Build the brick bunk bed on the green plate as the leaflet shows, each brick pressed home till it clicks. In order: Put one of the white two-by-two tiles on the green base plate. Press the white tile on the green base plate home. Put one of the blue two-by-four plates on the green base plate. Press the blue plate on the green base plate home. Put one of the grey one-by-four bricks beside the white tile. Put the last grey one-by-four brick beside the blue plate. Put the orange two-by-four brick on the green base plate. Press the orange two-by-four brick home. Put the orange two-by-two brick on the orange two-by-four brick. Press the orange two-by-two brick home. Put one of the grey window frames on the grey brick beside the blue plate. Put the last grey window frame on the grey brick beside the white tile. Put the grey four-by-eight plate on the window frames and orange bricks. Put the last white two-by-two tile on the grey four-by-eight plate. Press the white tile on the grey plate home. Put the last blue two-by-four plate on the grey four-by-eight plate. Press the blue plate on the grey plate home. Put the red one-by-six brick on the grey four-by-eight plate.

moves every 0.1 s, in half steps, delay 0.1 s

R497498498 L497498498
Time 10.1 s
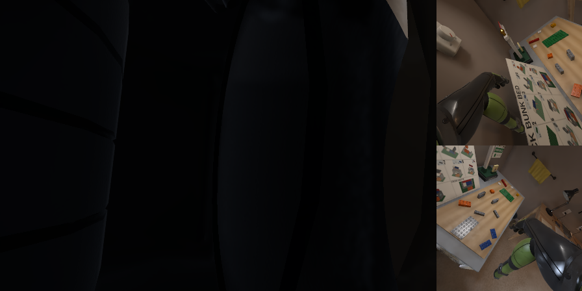C515 R513518347500600501515499599096t515488623i521606624m504606625r487607622l472604602e557508277 L411504411500600499486499401096t515512623i521394624m504394625r487393622l472396602e411516347

B499498501
B498494505
B495488511
B493482517
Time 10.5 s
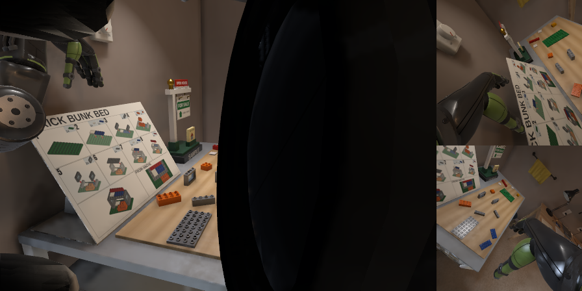C515 R514518347500600500514500599096t515488623i521606624m504606625r487607622l472604602e558508277 L411504410500600499487499401096t515512623i521394624m504394625r487393622l472396602e412516346

B490476522
R502498497 B489471526
B487465531
B485461535
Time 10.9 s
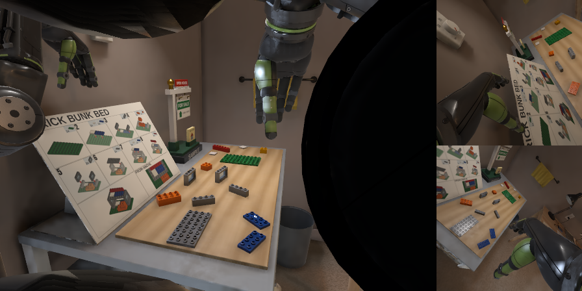C515 R518518347500600501507499600096t515488623i521606624m504606625r487607622l472604602e566508280 L411504403500600499494499400096t515512623i521394624m504394625r487393622l472396602e416516340

B483456540
B482452543
B481447547
L501498498 B480444549
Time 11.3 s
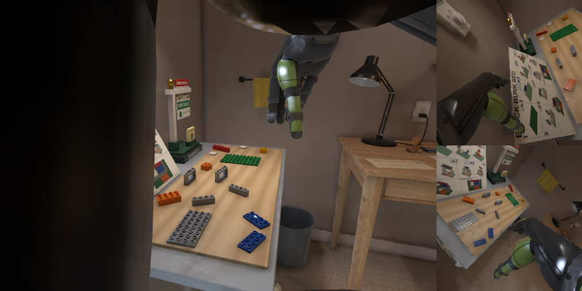C515 R526518348500600500494500600096t515488623i521606624m504606625r487607622l472604602e581508287 L413504390500600499506499400096t515512623i521394624m504394625r487393622l472396602e424516329

B479441552
B479440554
B478438556
B477437557
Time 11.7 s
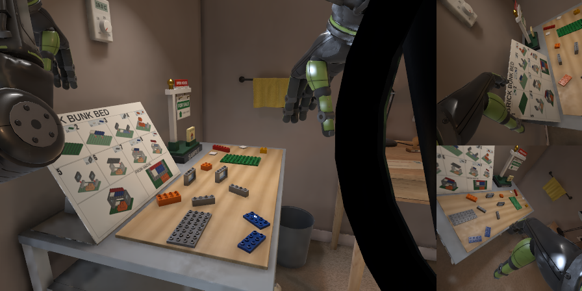C515 R535518351500600500478500598096t515488623i521606624m504606625r487607622l472604602e599508300 L417504375500600499522499402096t515512623i521394624m504394625r487393622l472396602e438516316

B477436557
B478436557
B478436557
B478438556
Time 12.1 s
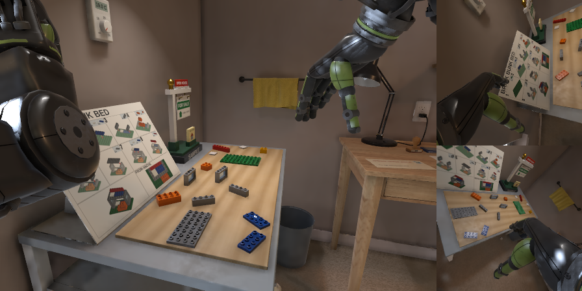C515 R545518356500600500462499592096t515488623i521606624m504606625r487607622l472604602e616508317 L424504359500600499539499408096t515512623i521394624m504394625r487393622l472396602e455516305

B478439554
B479442552
B480444550
B481448547
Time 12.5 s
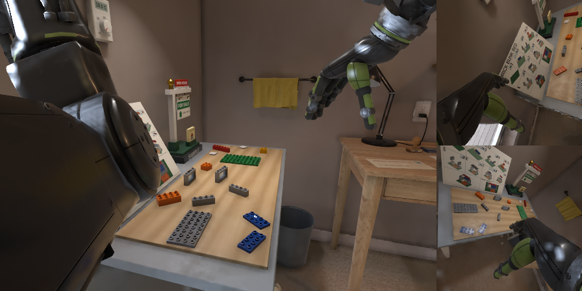C515 R553518363500600500447500585096t515488623i521606624m504606625r487607622l472604602e630508336 L433504345500600499553499415096t515512623i521394624m504394625r487393622l472396602e472516297

B482452542
B483456539
B485461536
B487466532
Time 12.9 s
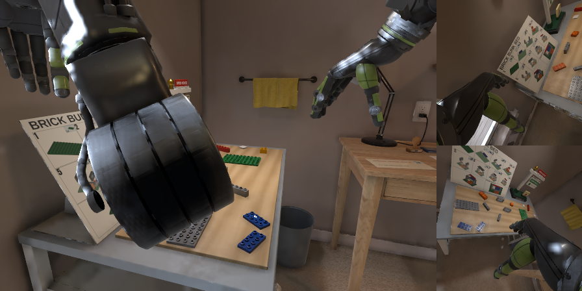C515 R558518368500600500437500577096t515488623i521606624m504606625r487607622l472604602e638508352 L442504336500600499564499423096t515512623i521394624m504394625r487393622l472396602e488516293

B489471526
B491477520
B493482516
B495488511
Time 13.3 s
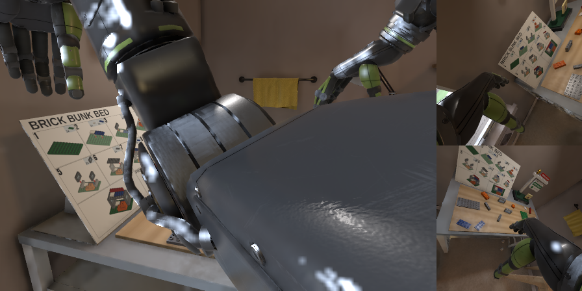C515 R561518372500600500431500573096t515488623i521606624m504606625r487607622l472604602e642508363 L448504331500600499569499428096t515512623i521394624m504394625r487393622l472396602e497516291

B497494506
B499497503
B501494506
B501488511
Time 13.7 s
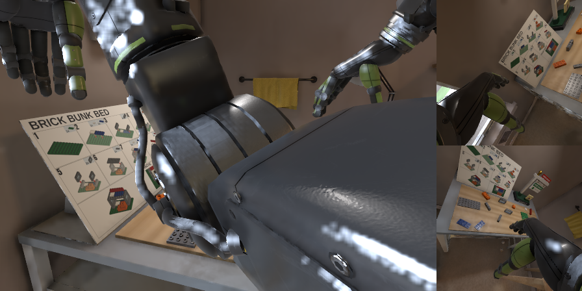C515 R561518372500600500430499571096t515488623i521606624m504606625r487607622l472604602e643508366 L449504329500600499571499429096t515512623i521394624m504394625r487393622l472396602e500516291

B501481518
B501475523
B502469529
B503464534
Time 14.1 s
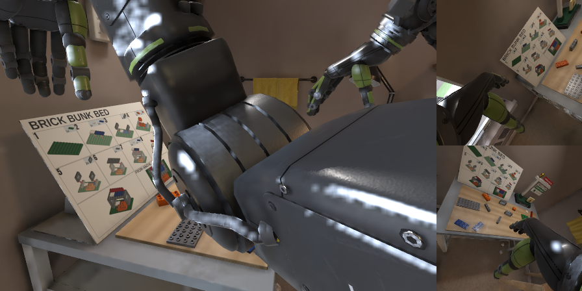C515 R560518378500600500426500567096t515488623i521606624m504606625r487607622l472604602e643508374 L450504329500600499575499433096t515512623i521394624m504394625r487393622l472396602e503516293

B504459539
B504455543
B504451547
B504448550
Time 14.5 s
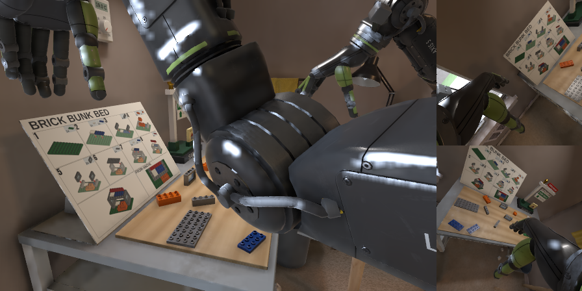C515 R556518390500600500418500557096t515488623i521606624m504606625r487607622l472604602e639508395 L453504327501600499582499443096t515512623i521394624m504394625r487393622l472396602e510516298

B505445553
B506442555
B506439558
B506438559
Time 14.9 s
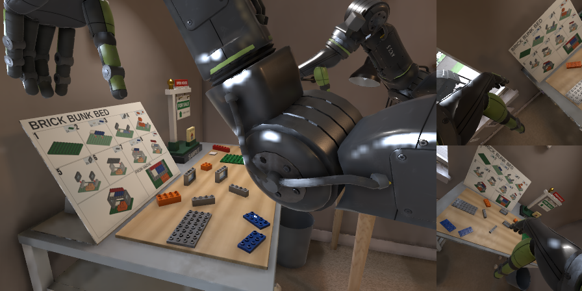C515 R549518404500600500410499543096t515488623i521606624m504606625r487607622l472604602e630508422 L458504326501600499590499457096t515512623i521394624m504394625r487393622l472396602e518516306

B506438559
B506439559
B506439559
B506439558
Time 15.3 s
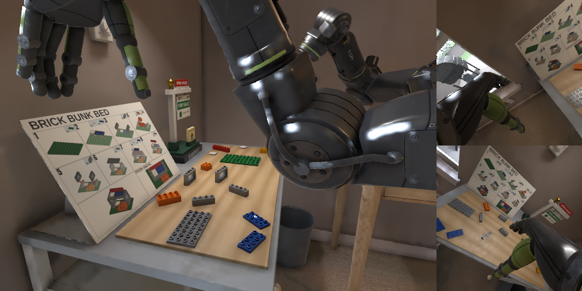C515 R538518419499600500404500526096t515488623i521606624m504606625r487607622l472604602e615508450 L463504325501600499597499474096t515512623i521394624m504394625r487393622l472396602e525516316

B506441555
B505445553
B505447551
B504451547
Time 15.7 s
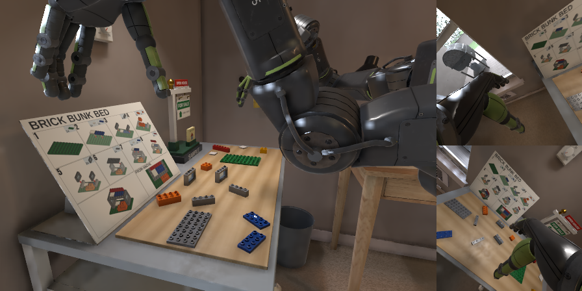C515 R528518429500600500401500512096t515488623i521606624m504606625r487607622l472604602e596508475 L467504325501600499599499489096t515512623i521394624m504394625r487393622l472396602e531516327

B504455543
B503460539
B503464534
R502496497 B502470528
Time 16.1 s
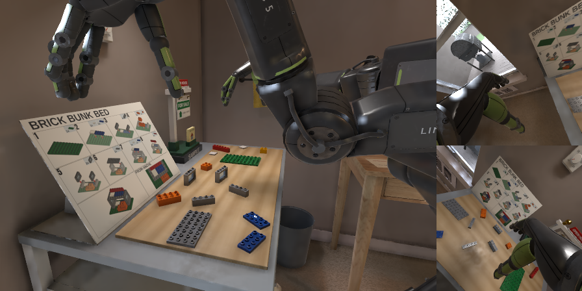C515 R516518437500600500400500497096t515488623i521606624m504606625r487607622l472604602e578508491 L471504325501600500600499504096t515512623i521394624m504394625r487393622l472396602e533516335

B502475523
B501481518
B501487513
B500493507
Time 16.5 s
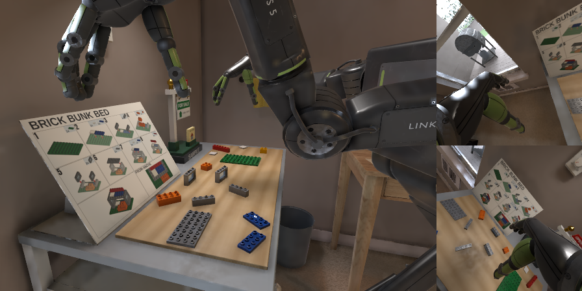C515 R510518440500600500400500491096t515488623i521606624m504606625r487607622l472604602e567508499 L472504326501600500600499510096t515512623i521394624m504394625r487393622l472396602e534516341

hold
hold
hold
hold
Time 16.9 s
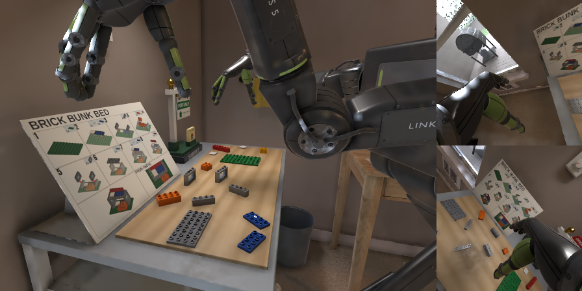C515 R509518440499600500401499490096t515488623i521606624m504606625r487607622l472604602e566508500 L473504326501600500599499511096t515512623i521394624m504394625r487393622l472396602e535516342

hold
R503498499
R504498493498500499500
R508502488495500497500
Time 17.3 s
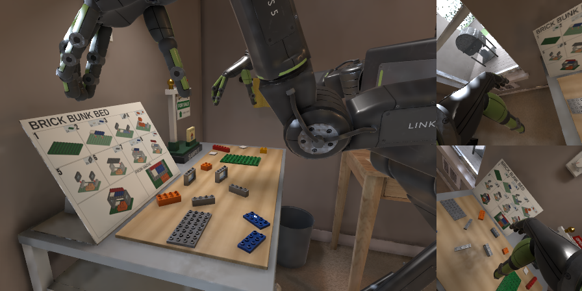C515 R509518441500600500401500490096t515488623i521606624m504606625r487607622l472604602e566508501 L473504326501600500599499511096t515512623i521394624m504394625r487393622l472396602e535516342

R510504485491502492500
R512508482486502488500e504496501
R516510477483504486500e506492502
R520510470479506484500e508496506
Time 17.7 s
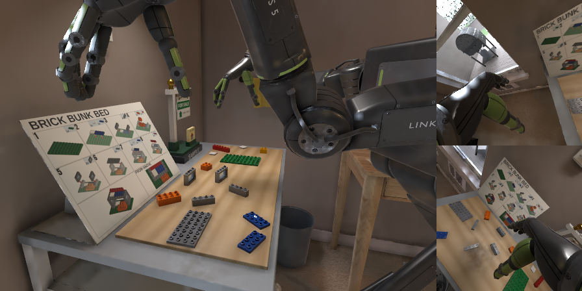C515 R511519438505600493401505491096t515488623i521606624m504606625r487607622l472604602e566508501 L473504326501600500599499511096t515512623i521394624m504394625r487393622l472396602e535516342

R526512465476508479500e507500504
R530510462472508474500e506496502
R532508459470512470500e506492502 L502498497
R534506456467516463500e508494506
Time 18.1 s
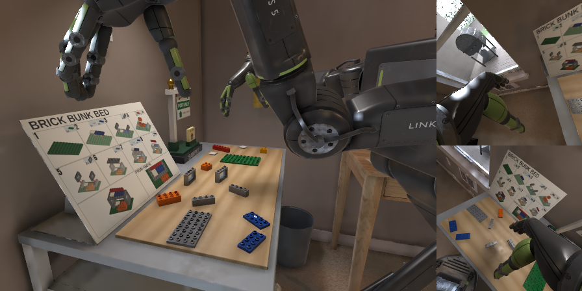C515 R518522429522593472403522494096t515488623i521606624m504606625r487607622l472604602e567507501 L473504326501600500599499511096t515512623i521394624m504394625r487393622l472396602e535516342

R538502453465518459500e506494502
R541496453463520454500e510498507
R541488453462524448500e508494503
R538480453460528442500e511496505
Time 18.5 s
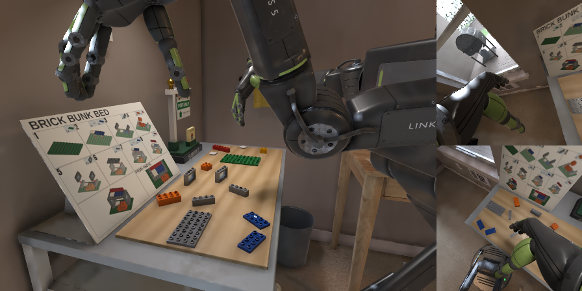C515 R525522419541575448412547498096t515488623i521606624m504606625r487607622l472604602e569506502 L473504326501600500599499511096t515512623i521394624m504394625r487393622l472396602e535516342

R536474454458532436500e512496503
R529466457460536430500e513494506
R521456461462538424500e513492506
R512450467463538418500e511496505
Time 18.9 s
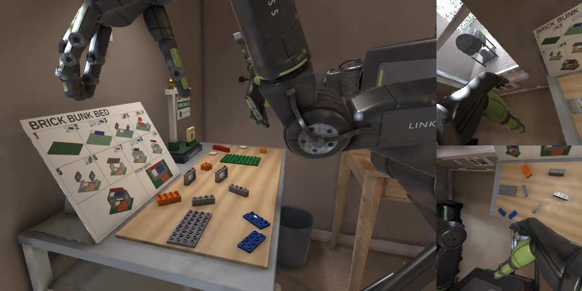C515 R533514407549524416449586495096t515488623i521606624m504606625r487607622l472604602e571505503 L473504326501600500599499511096t515512623i521394624m504394625r487393622l472396602e535516342

R499446473463540411500e511496505
R484442480463542403500e512496503
R465438484463544396500e511498505
R440436489460548391500e508496503 Le501500503
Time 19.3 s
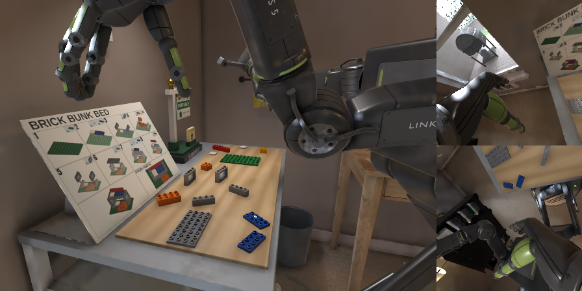C515 R530500402518473405510596475096t515488623i521606624m504606625r487607622l472604602e574504504 L473504326501600500599499511096t515512623i521394624m504394625r487393622l472396602e535516342

R415436494456554389500e505496503
R400444503457556395500e499498502
R394458511460554398500e496494499
R396476519459550403500e494492498 Le501498503
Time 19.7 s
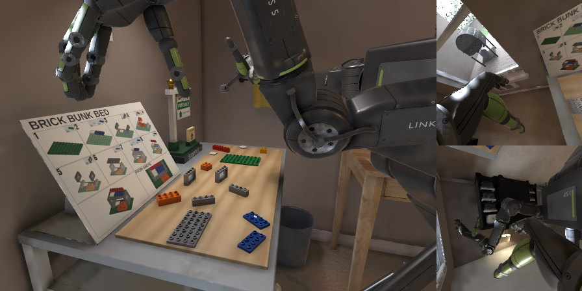C515 R511488402459455421553559439096t515488623i521606624m504606625r487607622l472604602e575503504 L473504326501600500599499511096t515512623i521394624m504394625r487393622l472396602e535516342

R405492528458548407500e494492498
R409506535457548406500e494492498 Le501500503
R420516538455546410500e492490497 Le501500503
R429526542454546414500
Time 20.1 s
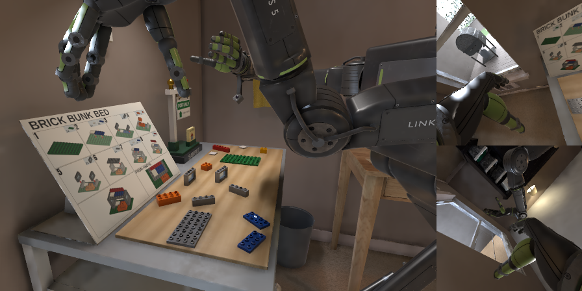C515 R485489411408491461540487409096t515488623i521606624m504606625r487607622l472604602e573501504 L473504326501600500599499511096t515512623i521394624m504394625r487393622l472396602e535516342

R442534543455546420500
R456538545456546425500e492488497 Le500500500
R464542546455548427500e494486498
R476542547455550434500e492484494
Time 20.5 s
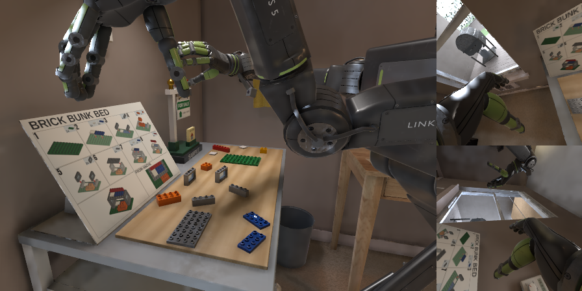C515 R472500423409540489487446417096t515488623i521606624m504606625r487607622l472604602e571499503 L473504326501600500599499511096t515512623i521394624m504394625r487393622l472396602e535516343

R487550544459550439500e492488497
R497548544461550443500e492486494
R507548543465552445500e491488496
R514544543467552452500e493486496
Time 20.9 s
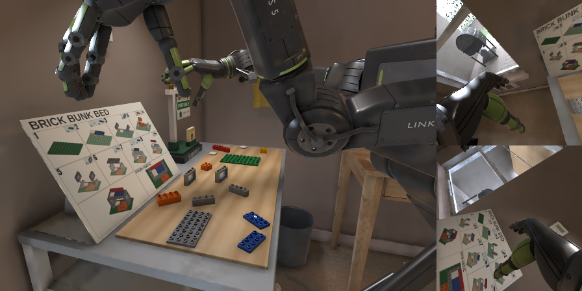C515 R471513434434575501434443451096t515488623i521606624m504606625r487607622l472604602e569496502 L473504326501600500599499511096t515512623i521394624m504394625r487393622l472396602e535516342

R523544542470552456500e495486497
R528540541473554458500e495486497
R532534538477552463500e495488497
R533530537483550467500e495484497
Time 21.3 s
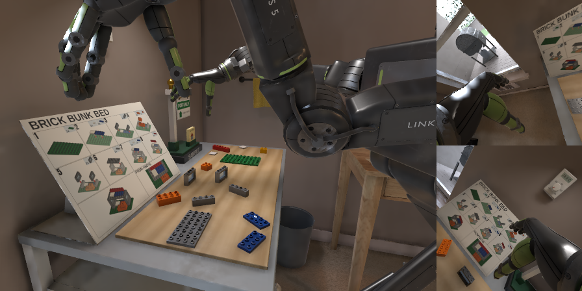C515 R477523443463593502407463495096t515488623i521606624m504606625r487607622l472604602e568493501 L473504326501600500599499511096t515512623i521394624m504394625r487393622l472396602e535516343

R535526533486546471500e495488497
R538520530488544475500e497490498
R538518530491542477500e498490499
R535514526496536481500e494486494
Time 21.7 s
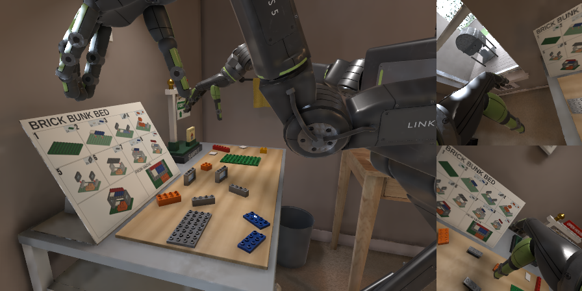C515 R485529451483599500406484531096t515488623i521606624m504606625r487607622l472604602e568491501 L473504326501600500599499511096t515512623i521394624m504394625r487393622l472396602e535516342

R535510523497534483500e496488495
R533506519497530486500
R528504516499524487500
R523502513499520490500
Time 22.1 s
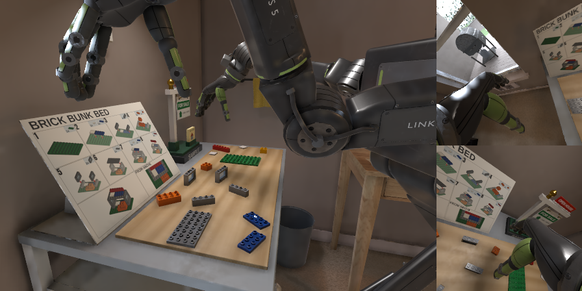C515 R493532456495600499416496554096t515488623i521606624m504606625r487607622l472604602e568489500 L473504326501600500599499511096t515512623i521394624m504394625r487393622l472396602e535516342

R518498509502516494500
R514498507501512496500
R509498504
R504498501501504498500
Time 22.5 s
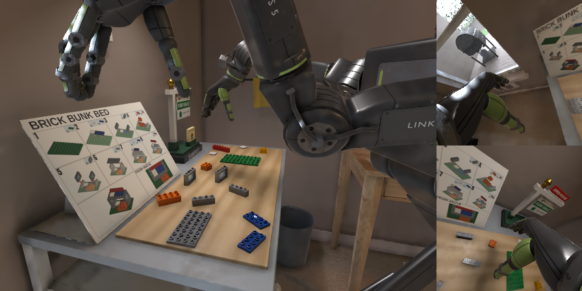C515 R496532459500600500422500563096t515488623i521606624m504606625r487607622l472604602e567488500 L473504326501600500599499511096t515512623i521394624m504394625r487393622l472396602e535516342

hold
R502498497500500500500
hold
hold
hold
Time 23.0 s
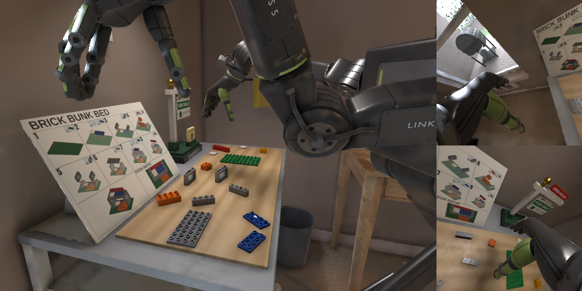C515 R496532459500600500423500563096t515488623i521606624m504606625r487607622l472604602e567488500 L473504326501600500599499511096t515512623i521394624m504394625r487393622l472396602e535516342

hold
R504494498
R505494496
hold
hold
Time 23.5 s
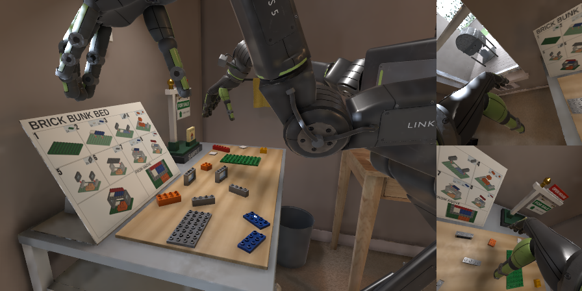C515 R497532458500600500423500563096t515488623i521606624m504606625r487607622l472604602e567488500 L473504326501600500599499511096t515512623i521394624m504394625r487393622l472396602e535516342

R501498498
Rm500497500
Ri498500500m500480498r500487501l500497502
Ri496500500m500453483r500460494l502476507
Ri495500500m502444459r502439468l506444494
Rm502460454r503449451l507439465
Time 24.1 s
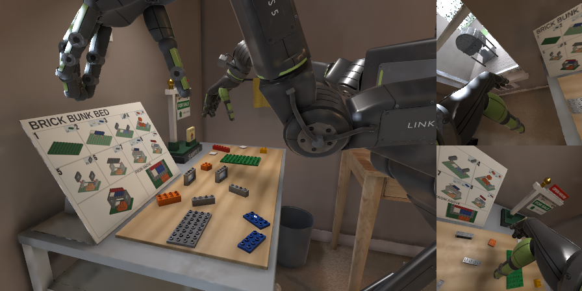C515 R497532458500600500423500563085t515488623i518605624m504571616r487578620l473589608e567488500 L473504326501600500599499511096t515512623i521394624m504394625r487393622l472396602e535516342

Ri498500500m502484467r502475453l504462454
Rr501495474l501490464
Rl500500488
Rt500502501i500498501r500500497l501501495
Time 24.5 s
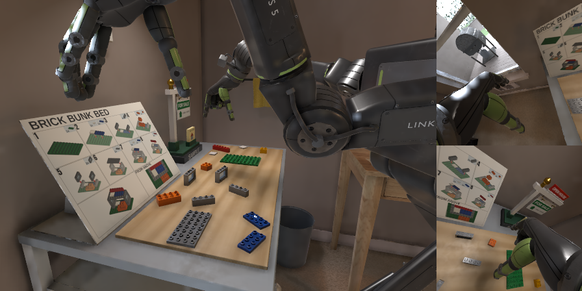C515 R497532458500600500423500563072t515488623i516605624m506543575r490540568l478538563e567488500 L473504326501600500599499511096t515512623i521394624m504394625r487393622l472396602e535516342

R509506516t500512501i500489501m500500499
R517520540500502500500
R523534566t500513501i500487498
R530544585500504500500i499487488
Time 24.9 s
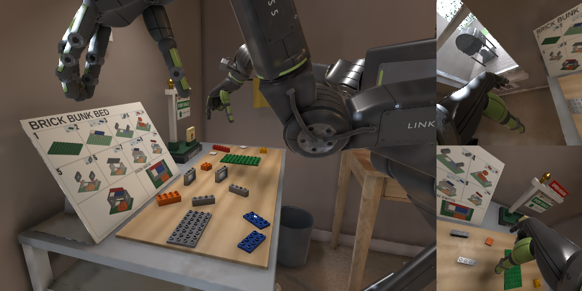C515 R499535464500600500423500564055t515499626i516594625m506543574r490540566l479539560e571491502 L473504326501600500599499511096t515512623i521394624m504394625r487393622l472396602e535516342

R533548592502504501500t500503498i500485483
R532546589502504501500t500506493i501490486
R532546589502506501500t500510485i501497493e579554507
R531546590t500511483i500499498
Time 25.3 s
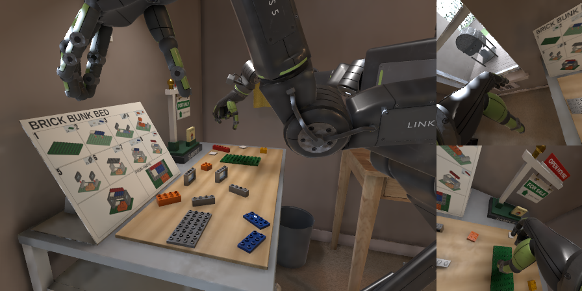C515 R506546484500600500425500566038t516507622i516577608m506543574r490540566l479539560e588503507 L473504326501600500599499511096t515512623i521394624m504394625r487393622l472396602e535516342

R531548590499504502500t500507491
R531548590500506500500t500502502i501495499m500500499r500501499l500500499
R531546590502506501500t500501499i500499500m500501500r500501500
R531546590502504501500t500502498i500498500m500500499e550530490
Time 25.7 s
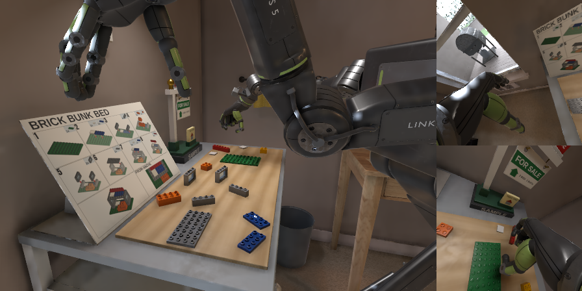C515 R512557505500600500427501569028t516516611i516575607m506543574r490540565l479539560e603512507 L473504326501600500599499511096t515512623i521394624m504394625r487393622l472396602e535516342

R532546589502504501500t500498497i500502500m500500501r500500501e541530489
R531546590502506501500t499499500i500499500
R533548592502506501500t500500498i500502500
R531546590502504501500i500501500
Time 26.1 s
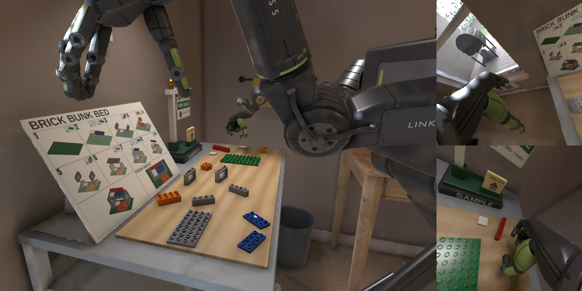C515 R519568525500600500430500571029t515516609i516575607m506543574r490540566l479539559e612517505 L473504326501600500599499511096t515512623i521394624m504394625r487393622l472396602e535516342

R529544582502504501500e511512495
R526540573502504501500
R517536550
R511532524500502500500
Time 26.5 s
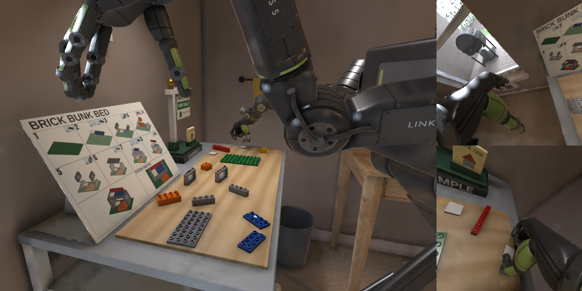C515 R525578542500600500432500573028t516517607i516576607m506544574r490540566l479539559e615519504 L473504326501600500599499511096t515512623i521394624m504394625r487393622l472396602e535516342

R504522508
hold
hold
hold
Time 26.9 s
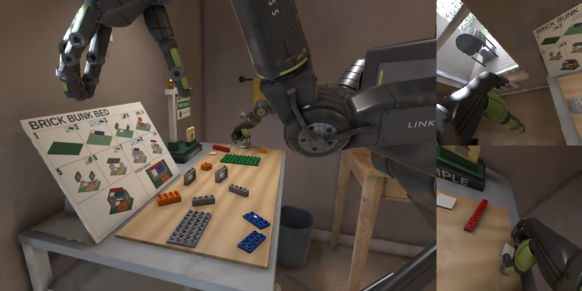C515 R525583545500600500432500573028t516517607i516576607m506544574r490540566l479539559e614519504 L473504326501600500599499511096t515512623i521394624m504394625r487393622l472396602e535516342

hold
R513490499
R522486503501502503500
R522504503
R513522502500500500500
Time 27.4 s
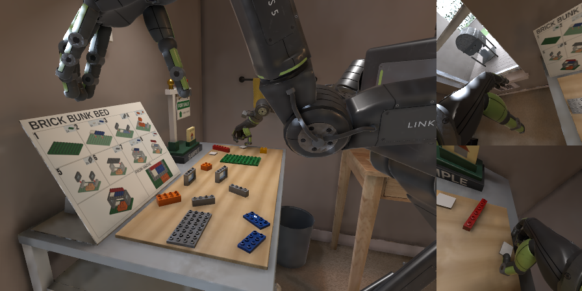C515 R528581545500600500433500574028t516517607i516576607m506544574r490540566l479539559e616519504 L473504326501600500599499511096t515512623i521394624m504394625r487393622l472396602e535516342

R506520499
R501506498
R501498498
hold
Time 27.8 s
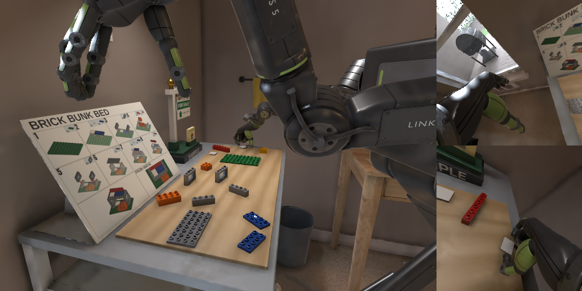C515 R529585545500600500433500574028t516517607i516576607m506544574r490540566l479539559e617520503 L473504326501600500599499511096t515512623i521394624m504394625r487393622l472396602e535516342

hold
R503502499
R502506501e498508499
R502506501
R503506499
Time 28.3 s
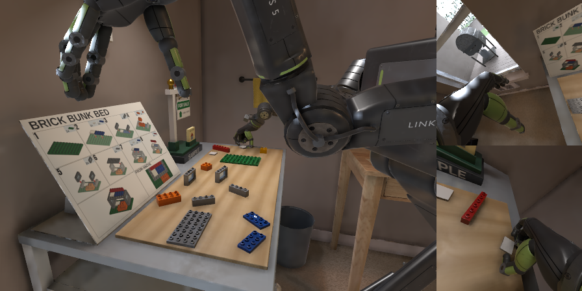C515 R529586545500600500433500574028t516517607i516576607m506544574r490540566l479539559e617520503 L473504326501600500599499511096t515512623i521394624m504394625r487393622l472396602e535516342

R501506498
R501496498
hold
hold
